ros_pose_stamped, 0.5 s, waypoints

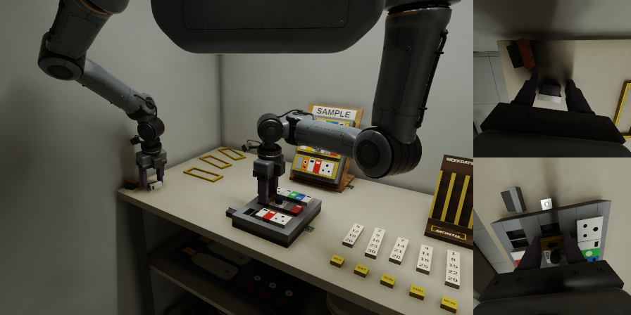R 275 -16 66, 1 0 -100, 87 -49 1, 44. L 433 403 21, 12 13 -98, 76 -66 0, 55. Base. Camera -560 -12 500, 93 10 -35, 10 -99 -1
right_pose: {position: {x: 0.2748, y: -0.0160, z: 0.0663}, orientation: {x: 0.865, y: 0.503, z: 0.003, w: 0.002}}
right_gripper: {position: 0.0437}
left_pose: {position: {x: 0.4333, y: 0.4033, z: 0.0211}, orientation: {x: -0.906, y: -0.413, z: -0.083, w: 0.036}}
left_gripper: {position: 0.0547}
base: {forward: 0.0000, left: 0.0000, turn_left: 0.000}

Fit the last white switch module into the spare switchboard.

right_pose: {position: {x: 0.2747, y: -0.0157, z: 0.0418}, orientation: {x: 0.865, y: 0.502, z: 0.000, w: -0.001}}
right_gripper: {position: 0.0340}
left_pose: {position: {x: 0.4336, y: 0.4031, z: 0.0177}, orientation: {x: -0.907, y: -0.411, z: -0.082, w: 0.033}}
left_gripper: {position: 0.0252}
base: {forward: -0.0001, left: -0.0001, turn_left: 0.000}
